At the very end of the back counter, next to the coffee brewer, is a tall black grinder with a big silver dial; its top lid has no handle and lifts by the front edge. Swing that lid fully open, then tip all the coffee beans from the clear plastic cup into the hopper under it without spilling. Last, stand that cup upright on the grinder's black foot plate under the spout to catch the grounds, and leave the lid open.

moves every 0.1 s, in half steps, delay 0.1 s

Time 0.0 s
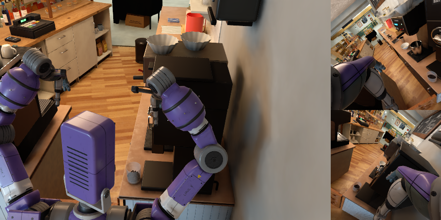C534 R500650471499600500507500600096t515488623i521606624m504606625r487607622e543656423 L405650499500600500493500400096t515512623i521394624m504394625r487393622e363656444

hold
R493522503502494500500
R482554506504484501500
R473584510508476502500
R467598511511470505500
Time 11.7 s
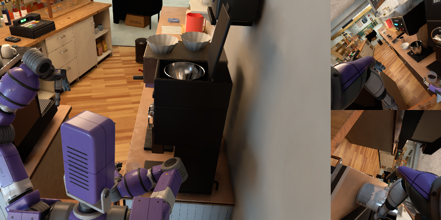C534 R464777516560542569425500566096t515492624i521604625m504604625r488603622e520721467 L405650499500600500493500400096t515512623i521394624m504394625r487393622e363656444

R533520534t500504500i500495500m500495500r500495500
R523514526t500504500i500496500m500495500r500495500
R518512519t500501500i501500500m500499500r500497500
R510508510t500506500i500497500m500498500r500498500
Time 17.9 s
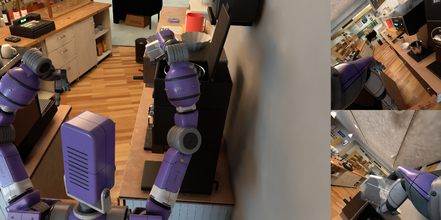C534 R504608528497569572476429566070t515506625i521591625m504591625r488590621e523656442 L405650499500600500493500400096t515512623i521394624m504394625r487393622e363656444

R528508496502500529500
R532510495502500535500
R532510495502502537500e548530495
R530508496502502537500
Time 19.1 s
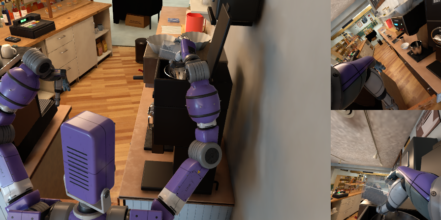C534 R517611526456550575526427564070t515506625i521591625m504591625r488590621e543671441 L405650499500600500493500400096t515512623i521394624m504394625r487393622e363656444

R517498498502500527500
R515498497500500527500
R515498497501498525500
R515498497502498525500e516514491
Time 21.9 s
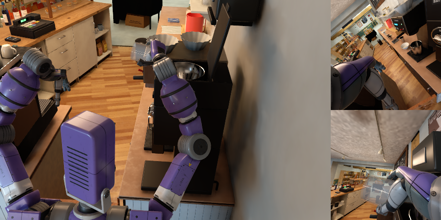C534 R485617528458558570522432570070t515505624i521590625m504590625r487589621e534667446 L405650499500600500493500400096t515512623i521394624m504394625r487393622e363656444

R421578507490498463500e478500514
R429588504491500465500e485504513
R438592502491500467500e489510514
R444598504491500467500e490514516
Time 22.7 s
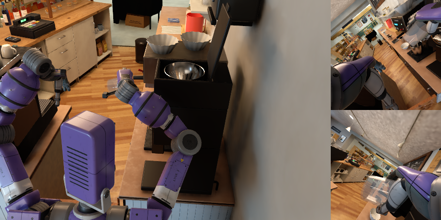C534 R461656529493578562489438578070t515505624i521590625m504590625r487589621e527671453 L405650499500600500493500400096t515512623i521394624m504394625r487393622e363656444

R477608501492502472500e495518513
R484612500492502472500e496524516
R486612499492500472500e496528518
R492614500493500470500e495524515
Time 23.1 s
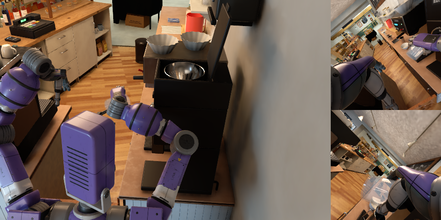C534 R457679529511581558478445581070t515505624i521590625m504590625r487589621e526675457 L405650499500600500493500400096t515512623i521394624m504394625r487393622e363656444

R496612499495500470500
R502614498495502470500
R508612500494502472500
R515614499493502470500e495530515
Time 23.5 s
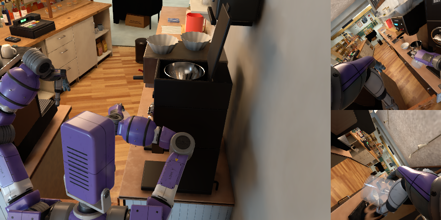C534 R457703529528579554467455583070t515505624i521590625m504590625r487589621e525681460 L405650499500600500493500400096t515512623i521394624m504394625r487393622e363656444

R519614498493500470500e495526511
R525608498493500470500
R530606496493502468500
R537608498493502466500
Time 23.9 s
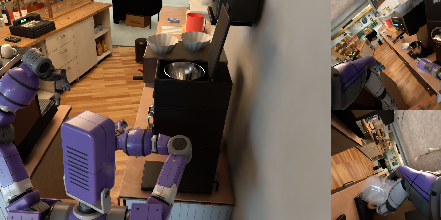C534 R462726528546573550459467585070t515505624i521590625m504590625r487589621e524688463 L405650499500600500493500400096t515512623i521394624m504394625r487393622e363656444

R544604498495500466500e498536510
R550600497493500466500e501528506
R556594496494502464500t500519499m500494500r500497500e501532506
R560588497494502462500e499530506
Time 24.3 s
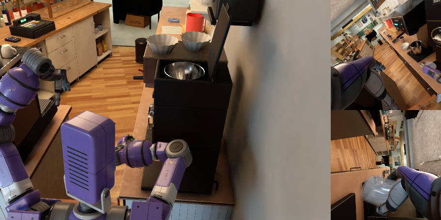C534 R473747528563561547453482586070t515505624i521590625m504590625r487589621e523695466 L405650499500600500493500400096t515512623i521394624m504394625r487393622e363656444

R564580496494500462500e503528503
R571570496493500466500e513524499
R577562495496500474500e524522493
R579552493497500485500e543526483
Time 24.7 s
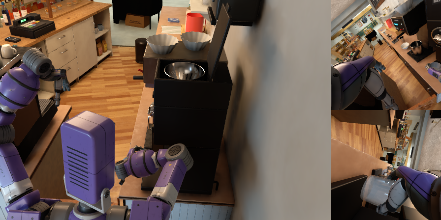C534 R487763527577545545451498587070t515505624i521590625m504590625r487589621e524702466 L405650499500600500493500400096t515512623i521394624m504394625r487393622e363656444

R575544494e560536473
R561538495
R542530497
R523524499
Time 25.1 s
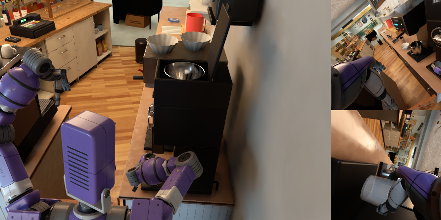C534 R501771526579542545451501587070t515505624i521590625m504590625r487589621e534708462 L405650499500600500493500400096t515512623i521394624m504394625r487393622e363656444

R510518500e512522494
R502512498
hold
hold
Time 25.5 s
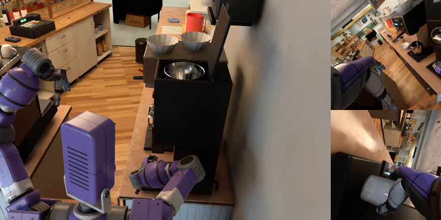C534 R504775526579542545451500587070t515505624i521590625m504590625r487589621e536712460 L405650499500600500493500400096t515512623i521394624m504394625r487393622e363656445

hold
Rt499514500i500491500m501496500
Rt500505500i500497500m500499500r500499500
Rt500499500i500501500m500501500r500501500
Rt500499500i500501500m500501500r500502500
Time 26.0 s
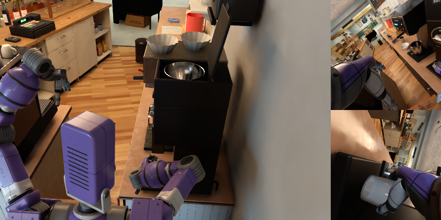C534 R503775526579542545451500587072t515504624i521591625m504590625r487589621e536712460 L405650499500600500493500400096t515512623i521394624m504394625r487393622e363656444

Rt500499500i500502500m500502500r500502500
Rt500498500i500502500m500503500r500503500
Rt500494500i500505500m500505500r500507500
Rt500494500i500505500m500505500r500507500
hold
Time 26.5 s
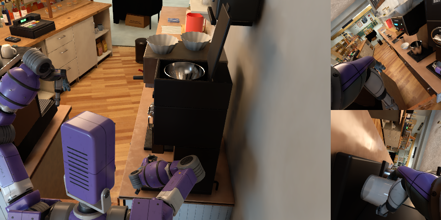C534 R503775526579542545451500587079t515500624i521594625m504594625r487594622e536712460 L405650499500600500493500400096t515512623i521394624m504394625r487393622e363656444

hold
R498498500t500498500i500502500m500502500r500502500
R482490490t500493499i500505500m500508500r500507500
R462478477498498500500t500492499i500506500m500509500r500508500
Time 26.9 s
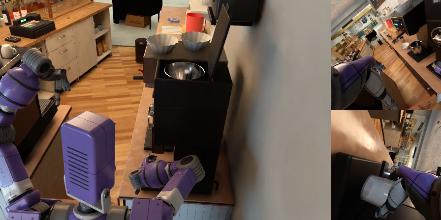C534 R503774526579542545451500587089t515495624i521599625m504599625r487599622e536712461 L405650499500600500493500400096t515512623i521394624m504394625r487393622e363656444

R446464465494498499500i500505499
R438452457490498500500e472472514
R437446451486498499500e468464515
R440440447484498498500e468460513
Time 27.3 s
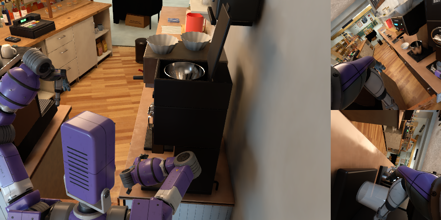C534 R492767518578544544449505586096t515488623i521604625m504607625r487606622e532708463 L405650499500600500493500400096t515512623i521394624m504394625r487393622e363656444

R445436444482496498500e469458509
R451432446482496498500
R464438453482498496500
R472448459482498496500
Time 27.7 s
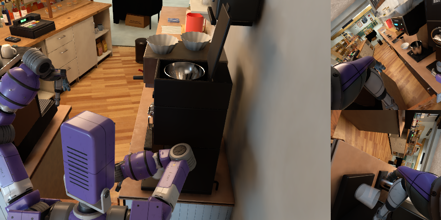C534 R481753507578548541447516583096t515488623i521604625m504607625r487606622e527700465 L405650499500600500493500400096t515512623i521394624m504394625r487393622e363656444

R485468476
hold
R500500500
hold
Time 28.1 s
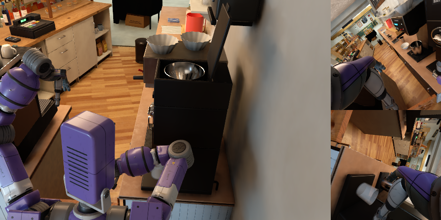C534 R478748502578549538446522581096t515488623i521604625m504607625r487606622e525695465 L405650499500600500493500400096t515512623i521394624m504394625r487393622e363656444

hold
hold
hold
hold
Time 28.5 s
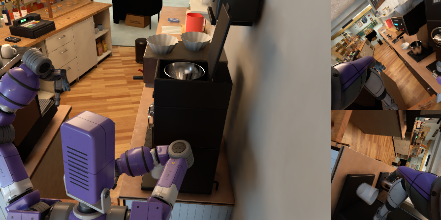C534 R478748502578549538446522582096t515488623i521604625m504607625r487606622e525695465 L405650499500600500493500400096t515512623i521394624m504394625r487393622e363656444

hold
hold
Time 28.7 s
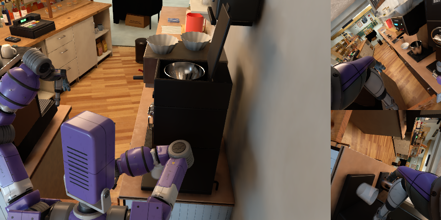C534 R478748502578549538446522582096t515488623i521604625m504607625r487606622e525695465 L405650499500600500493500400096t515512623i521394624m504394625r487393622e363656444

hold
hold
hold
hold
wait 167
done
